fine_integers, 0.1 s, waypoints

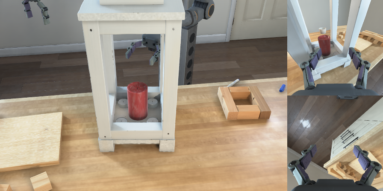R 641 -216 240, 0 0 -100, 0 100 0, 106. L 563 266 193, 96 21 -18, 22 -97 5, 84. Camera 1286 870 736, -62 -50 -60, -62 78 -2
64142,-21646,24013,7,-31381,-4,10596,56345,26605,19252,-23143,-3146,-19407,8371

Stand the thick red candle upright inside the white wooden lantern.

64203,-21685,24021,7,-31410,3,10597,52755,26387,19736,-23389,-2579,-19742,10570
